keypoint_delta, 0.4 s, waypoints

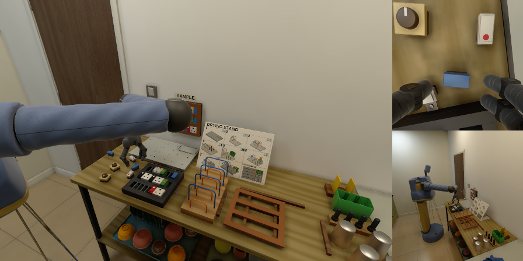R -351 668 913, -2 100 -1, 62 2 78, 69, tips 0 -47 176, 15 45 178, -15 44 178. Base. Camera 738, 1 45 89, 100 -2 0

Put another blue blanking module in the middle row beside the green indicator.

R502500500496500497503501502t500500500i500499500m500500500 B500500500
